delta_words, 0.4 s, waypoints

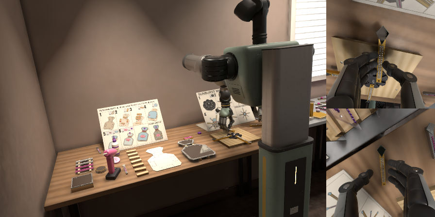R 653 549 1590, 0 100 0, -10 0 -99, 33, tips 0 -27 145, 23 25 147, 0 25 147, -23 25 147. L 382 560 1486, 3 100 -7, 89 0 45, 8, tips 0 12 143, 23 -14 146, 0 -14 146, -23 -13 146. Base. Camera 605, -2 25 97, 99 10 0

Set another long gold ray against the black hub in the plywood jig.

R right 0 cw 1 open 1t500500500i500500500m500500500r500500500 L left 4 up 2 near 2 tipaway 3 cw 7 tipleft 1 close 8t500480490i500511496m500511495r500511495 B500500500
